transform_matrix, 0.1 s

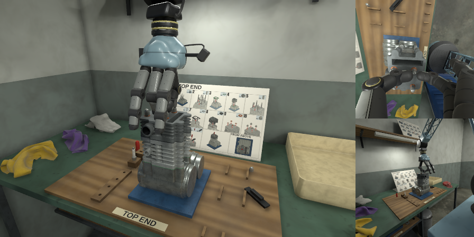R 604 -152 283, -7 -1 -100, -99 -14 7, 7, tips 0 -16 157, 30 94 176, 0 14 160, -30 94 176. Base. Camera 204 -407 442, 82 45 -35, 48 -88 -1
matrix: 0.139 -0.988 -0.072 0.604 -0.990 -0.139 -0.011 -0.152 0.001 0.072 -0.997 0.283; gripper: 0.007; thumb: 0.000 -0.016 0.157; index: 0.030 0.094 0.176; middle: 0.000 0.014 0.160; ring: -0.030 0.094 0.176
base: 0.000 0.000 0.000

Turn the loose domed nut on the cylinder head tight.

matrix: 0.520 -0.852 -0.063 0.604 -0.854 -0.519 -0.043 -0.151 0.004 0.076 -0.997 0.282; gripper: 0.014; thumb: 0.000 -0.021 0.158; index: 0.030 0.098 0.174; middle: 0.000 0.017 0.160; ring: -0.030 0.098 0.174
